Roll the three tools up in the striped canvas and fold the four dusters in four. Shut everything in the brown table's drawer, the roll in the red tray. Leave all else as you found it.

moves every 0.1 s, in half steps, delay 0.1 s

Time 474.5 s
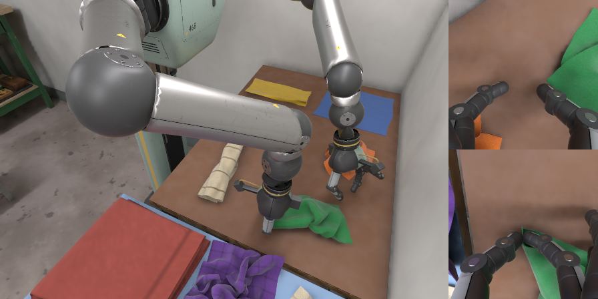C544 R524652336500600500533500594000t500491646i523577645m500507648r477587641e464542315 L577650357519595473411505454033t500525645i523397629m500475647r477398629e557547444

L476486488509500504500
L476490486509500504500
R501498502 L476498486505500503500
L476506486
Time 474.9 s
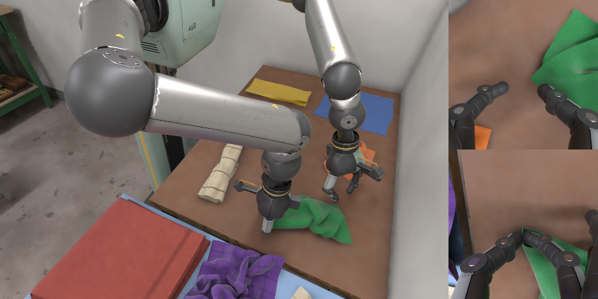C544 R524652336500600500533500594000t500491646i523577645m500507648r477587641e464542315 L572648354516597480411506455034t500526645i523397629m500475647r477398629e550547437

L482516492
L489522499
L496520501
L497516503
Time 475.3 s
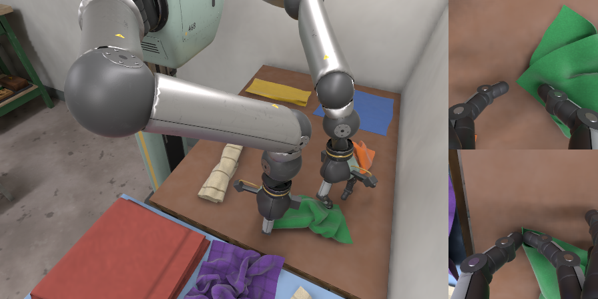C544 R524652335500600500533500594000t500491646i523577645m500507648r477587641e464542315 L569652352516597480411505454034t500526645i523397629m500475647r477398629e546550434

L499508504
hold
hold
hold
hold
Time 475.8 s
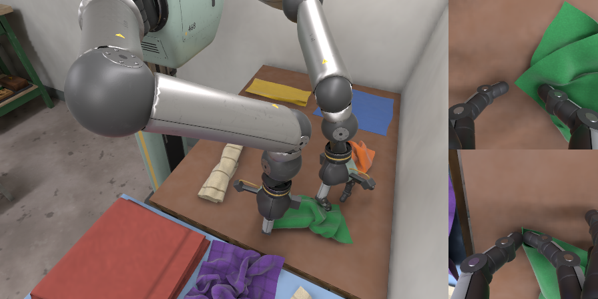C544 R524652335500600500533500594000t500491646i523577645m500507648r477587641e464542315 L569653351516597480411505455034t500526645i523397629m500475647r477398629e546552434

L499502502t500501500
hold
hold
Lt500501501
L499502504
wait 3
Lt500497500m500504500
Lt500495500m500505500
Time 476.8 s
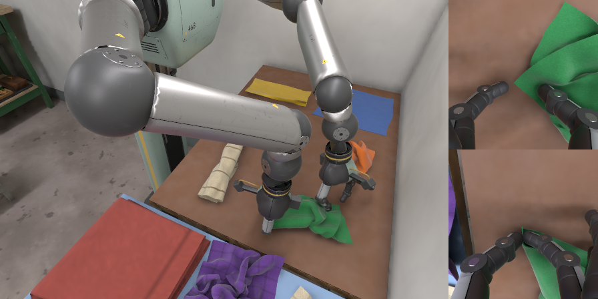C544 R524652336500600500533500594000t500491646i523577645m500507648r477587641e464542315 L569653351516597479411505455034t500526645i523397629m500475647r477398629e546552434

Lm500505500
L501504504t500495500m500505500
Lt500496500m500505500
L500502506t500496500m500505500
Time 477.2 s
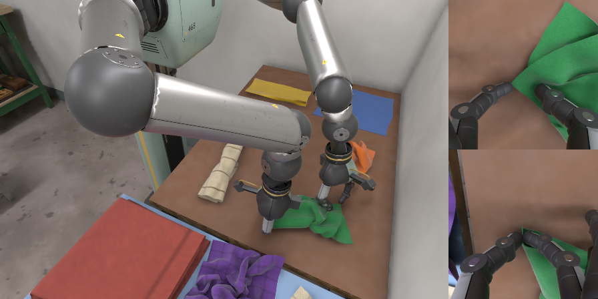C544 R524652335500600500533500594000t500491646i523577645m500507648r477587641e464542315 L569653351516597479411505455023t500522645i523397629m500481647r477398629e545552434

Lt500496500m500505500
Lt500496500m500505500
L499504504t500496501m500505500
Lm500505500
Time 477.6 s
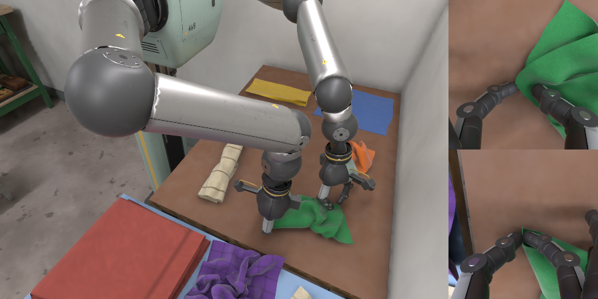C544 R524652336500600500533500594000t500491646i523577645m500507648r477587641e464542315 L569654351516597479411505454014t500518644i523397629m500486647r477398629e546552434

L499502504t500496501m500505500
Lt500496500m500506500
Lt500495500m500506500
L502504506t500495500m500506500
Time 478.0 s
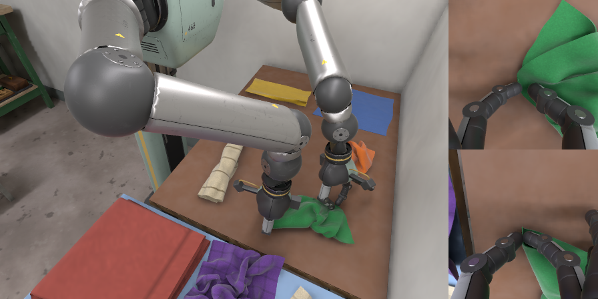C544 R524652335500600500533500594000t500491646i523577645m500507648r477587641e464542315 L569653351516597479411505455004t500514645i523397629m500492647r477398629e545552434

Lt500495500m500506500
Lt500496500m500506499
Lt500495500
Lt500495500m500504499
Lt500495500
Lt500494500
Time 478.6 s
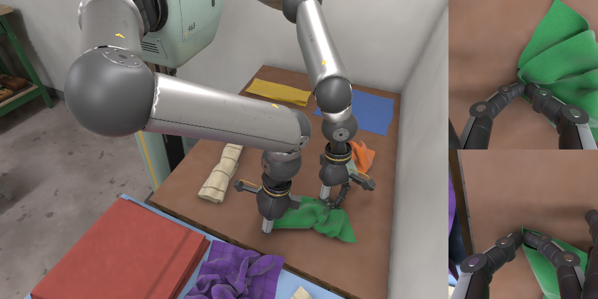C544 R524652336500600500533500594000t500491646i523577645m500507648r477587641e464542315 L569653351516597479411505455000t500509646i523397629m500495648r477398629e545552434

Lt500493499
L502504506t500497498m500506497
Lt500493496i500501501m500514493r500502502
L502502506t500488494i500505504m500521489r500504504
L500502506t500485493i500507506m500525487r500506505
Lr500506505
